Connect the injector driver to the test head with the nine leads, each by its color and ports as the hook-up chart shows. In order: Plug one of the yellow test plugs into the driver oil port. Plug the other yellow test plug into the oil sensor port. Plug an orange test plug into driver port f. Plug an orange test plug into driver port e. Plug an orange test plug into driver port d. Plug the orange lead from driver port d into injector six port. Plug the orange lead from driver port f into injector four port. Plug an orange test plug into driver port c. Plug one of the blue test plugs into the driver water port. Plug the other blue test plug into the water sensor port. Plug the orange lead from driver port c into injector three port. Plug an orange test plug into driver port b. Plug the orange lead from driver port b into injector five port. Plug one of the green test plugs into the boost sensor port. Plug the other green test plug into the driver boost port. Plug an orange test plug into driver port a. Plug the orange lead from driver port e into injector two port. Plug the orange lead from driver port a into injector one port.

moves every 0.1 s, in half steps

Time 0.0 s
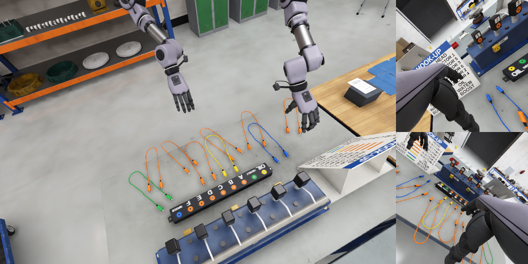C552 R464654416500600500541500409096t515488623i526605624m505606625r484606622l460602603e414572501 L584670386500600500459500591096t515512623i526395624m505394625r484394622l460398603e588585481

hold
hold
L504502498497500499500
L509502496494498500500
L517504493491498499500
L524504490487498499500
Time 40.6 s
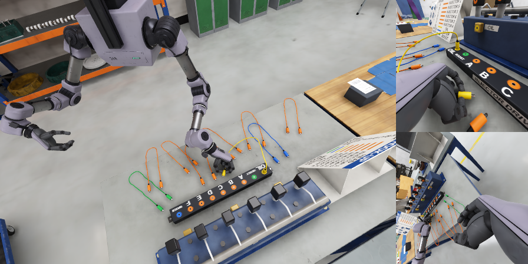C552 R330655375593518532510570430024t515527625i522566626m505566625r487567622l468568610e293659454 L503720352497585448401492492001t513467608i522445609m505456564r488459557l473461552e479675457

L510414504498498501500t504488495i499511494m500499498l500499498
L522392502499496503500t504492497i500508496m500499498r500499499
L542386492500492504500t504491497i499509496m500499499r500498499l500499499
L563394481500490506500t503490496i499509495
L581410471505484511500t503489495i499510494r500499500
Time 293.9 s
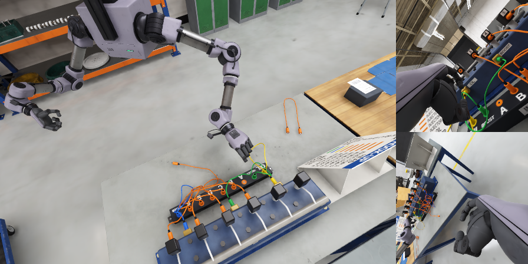C552 R308655406597518518501570429012t516527608i523565609m505543574r489540566l473538559e283659489 L526689352544576452472562573012t516473608i523434609m505456574r489460566l473462559e519630463

hold
hold
hold
B500502504
B502507515
B504515530
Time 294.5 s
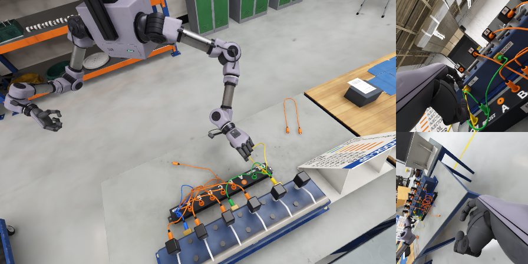C552 R310655404596518520502571429012t516527608i523565609m505543574r489540566l473538559e284659487 L528689354545576453471562573012t516473608i523434609m505456574r489460566l473462559e520631464

B505522545
B505528558
B506533567
B507535570
L502498499 B507535571
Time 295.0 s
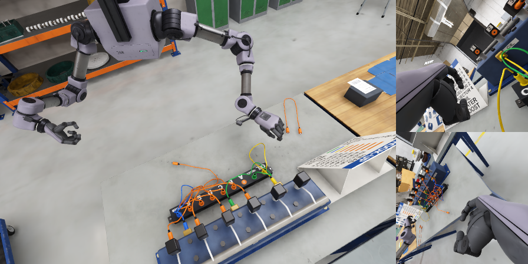C552 R346655381590518540517570431012t516527608i523565609m505543574r489540566l473538559e303659457 L570689379554576463457562565012t516473608i523434609m505456574r489460566l473462559e538631485

B506534569
B505530562
B505525551
B504517537
B502510521
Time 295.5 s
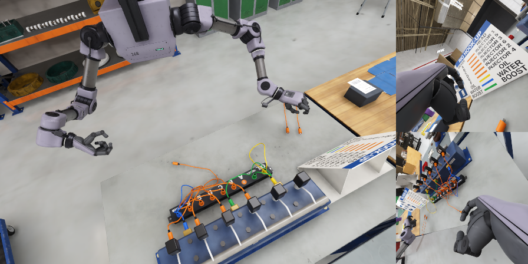C552 R385655367579518558531570436012t516527608i523565609m505543574r489540566l473538559e326659433 L605688412560576475444562555012t516473608i523434609m505456574r489460566l473462559e551630509

hold
hold
hold
hold
hold
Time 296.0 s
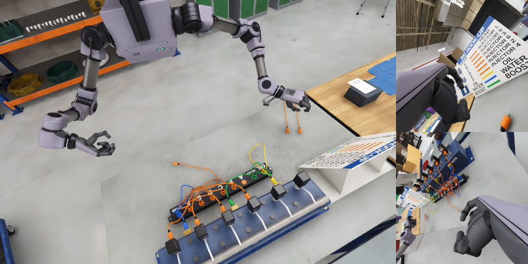C552 R386655367579518559531570436012t516527608i523565609m505543574r489540566l473538559e327659432 L605688414561576476443562554012t516473608i523434609m505456574r489460566l473462559e551631510

hold
hold
L494512500494494513500
L490524502487488527500
L484536504480482541500
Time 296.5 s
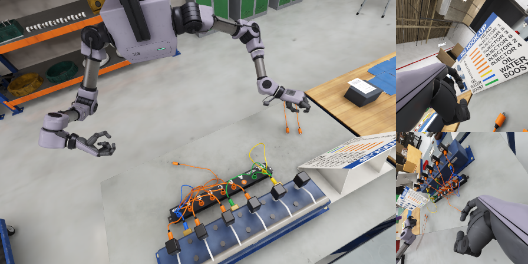C552 R386655367579518559531570436012t516527608i523565609m505543574r489540566l473538559e327659432 L604691414554580475435559549012t516473608i523434609m505456574r489460566l473462559e550632511

L479544506475478549500
L477548507472476554500
L477552507471472557500
L477552507473470556500
L473550509476470553500
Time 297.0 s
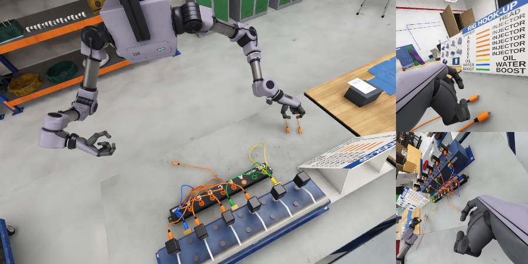C552 R386655367579518559531570436012t516527608i523565609m505543574r489540566l473538559e327659432 L597705415519590461405527517012t516473608i523434609m505456574r489460566l473462559e547637512

L476544510478472548500
L480538508481474542500
L487528505486480529500
L489520505491486521500
L493512503496492512500
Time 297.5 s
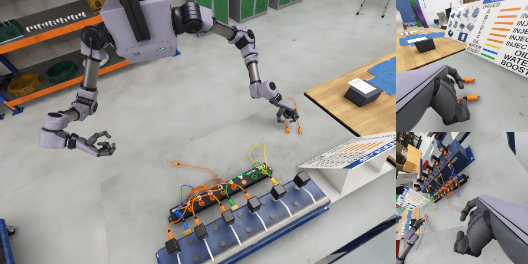C552 R386655367579518559531570436012t516527608i523565609m505543574r489540566l473538559e327659432 L591714416498586448400495495012t516473608i523434609m505456574r489460566l473462559e545640512

L496506502499496507500
hold
hold
hold
L510518483502498499500
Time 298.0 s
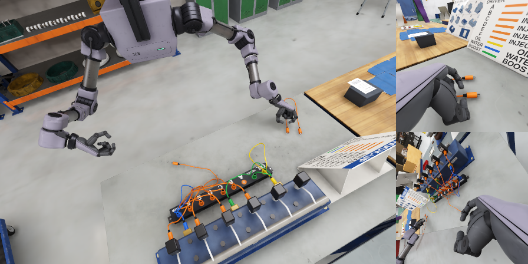C552 R386655367579518559531570436012t516527608i523565609m505543574r489540566l473538559e327659432 L591715416497585448401492493012t516473608i523434609m505456574r489460566l473462559e544641512

L519534466500496500500
L511538468
L504530483
L503522497
L500518500
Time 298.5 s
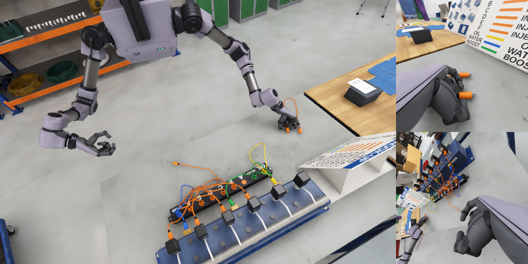C552 R386655367579518559531570436012t516527608i523565609m505543574r489540566l473538559e327659432 L593723411497585448401492492012t516473608i523434609m505456574r489460566l473462559e536653504

L500510500
L500506500
hold
Ll500500501
hold
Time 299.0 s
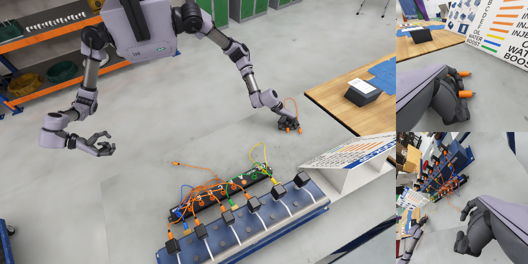C552 R386655367579518559531570436012t516527608i523565609m505543574r489540566l473538559e327659432 L594724411498585448401492491012t516473608i523434609m505456574r489460566l473462559e535655504

Lt500498500i500502500
Lt500495500i500505500
hold
Li500505500
Lt500498500i500505500
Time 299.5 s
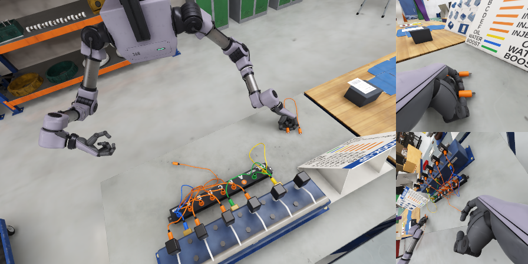C552 R386655367579518559531570436012t516527608i523565609m505543574r489540566l473538559e327659432 L594724411498585448401492491005t516468608i522440610m505456574r489460566l473462559e535655504

Li500505500
Lt500502500i500501500
L500502500500500500500t501493497i500508496m500500499r500500498l500500499
Lt502484492i499515490m500500497r500500497l500500497
Lt503478489i498520487r500500497
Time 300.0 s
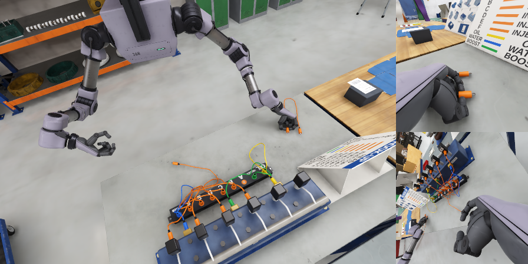C552 R386655367579518559531570436012t516527608i523565609m505543574r489540566l473538559e327659432 L594724411498586448401492491002t515467608i522444609m505456572r489460564l473462558e535655503

L498502501m500500497r500500497
Lt504479489m500500497r500500497l500500498
Lm500500497r500500497l500500498
Lm500500497r500500497l500500498
Lm500500497r500499497l500500498
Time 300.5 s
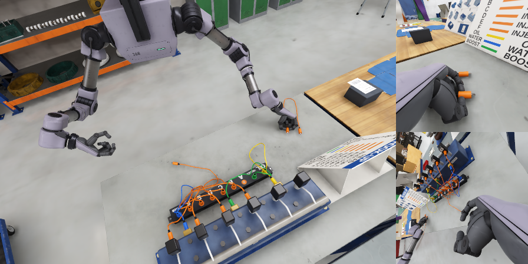C552 R386655367579518559531570436012t516527608i523565609m505543574r489540566l473538559e327659432 L594724411498585448401492491001t514466608i522444609m505456568r489460560l473462555e535655504

L499498503t504481490i498517489m500500497l500499498
L503474507498498501500m500500497r500499498l500499498
L504442509499500498500t505483492i499515491m500500497r500499498l500499498
L494416496505512496500t504488495i499511494m500500497r500499498l500499498
L477410479512530493500t504492497i499508496m500499498r500499498l500499498
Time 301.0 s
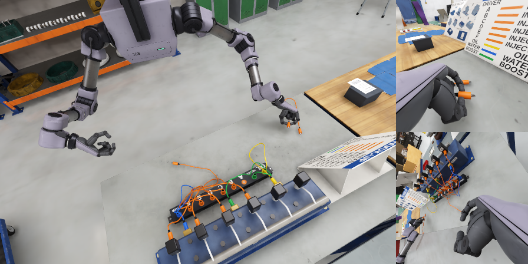C552 R386655367579518559532570436012t516527608i523565609m505543574r489540566l473538559e327659432 L593711411497586450400494496001t513466608i522444609m505456563r488458556l472461552e544644508

L455434464523550488500t504491496i499509495r500499499
L442458457530568484500t504490495r500499499l500499499
L435470451529576480500t503491496i499508496
L434470449521578478500t503490495i499509495
L433472447516578476500t503494497i500506497
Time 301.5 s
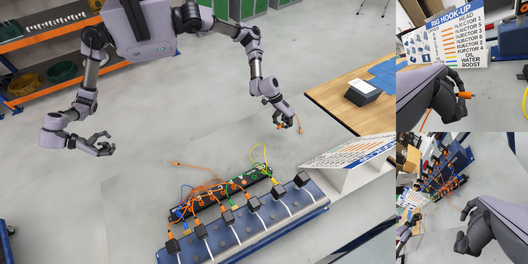C552 R386655367579518559531570436012t516527608i523565609m505543574r489540566l473538559e327659432 L577700400490597476418505556002t513467609i522444610m505455562r488457555l472460550e551634506

L431474448511578474500t503493497
L428476449506578472500t503494497
L427478452501578471500t502492496
L430480455496576469500t502490496i499508496
L430480455490574465500t502489495i499509494
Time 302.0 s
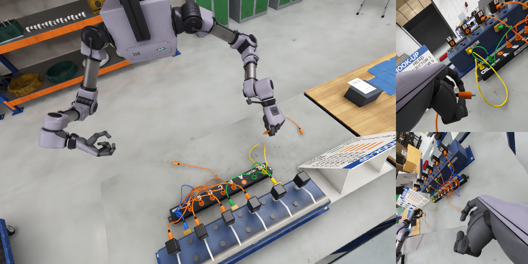C552 R386655367579518559531570436012t516527608i523565609m505543574r489540566l473538559e327659432 L558694387503598481477519596002t513467608i522444610m505455562r488457555l472460550e547643501

L428480456483570464500t503487494i499511493
L428482456481568463500t503486494i499512493
L432486454476562462500t504485493i499513492
L436488455474556463500
L436490453469552461500
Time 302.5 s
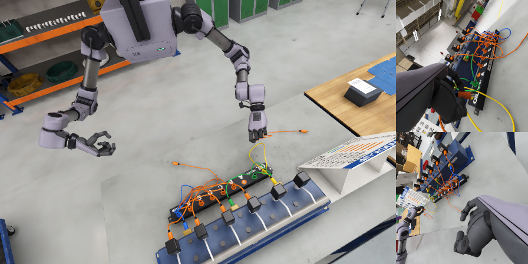C552 R386655367579518559531570436012t516527608i523565609m505543574r489540566l473538559e327659432 L540689374519587456541534585002t513467608i522445609m505455562r488457555l472460550e537655497

L438492454465546462500
L439494451463540463500
L441498450463534463500t504486494i499512493
L442504448463528463500
L447512444464522465500
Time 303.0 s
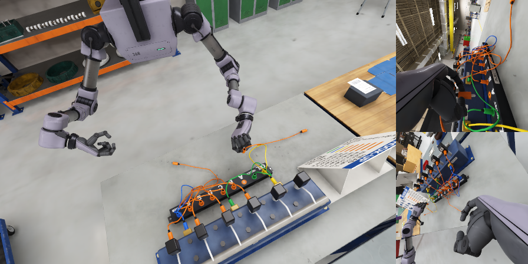C552 R386655367579518559531570436012t516527608i523565609m505543574r489540566l473538559e327659432 L525688359526559423576536554002t513466609i522444609m505455562r488457555l472460550e521668489

L458532435471514471500
L471550423478510479500
L492556421t503488494i499511493
L512552424
L522532442i499511494
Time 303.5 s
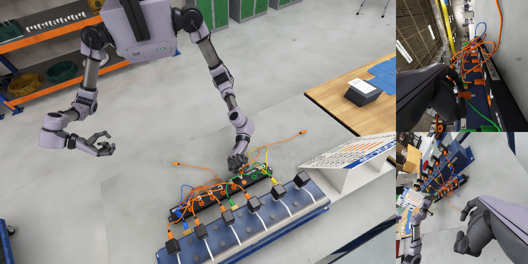C552 R386655367579518559531570436012t516527608i523565609m505543574r489540566l473538559e327659432 L522700339528545415583533544002t513466608i522444609m505455562r488457555l472460550e510672470

L519516458
L512506476t504488494
L508502488t503492496i499508496
Lt503495498i500505498
L502500499
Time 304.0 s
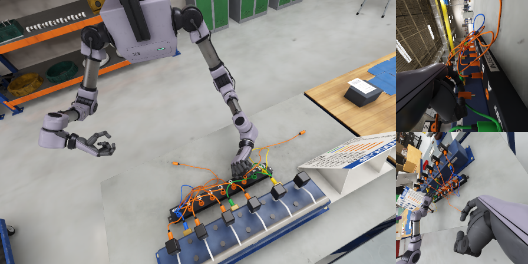C552 R386655367579518559531570436012t516527608i523565609m505543574r489540566l473538559e327659432 L524701334528545415583532544002t513467609i522444610m505455562r488457555l472460550e511670462

hold
Li500505497
hold
hold
Lt502493497i499506497
hold
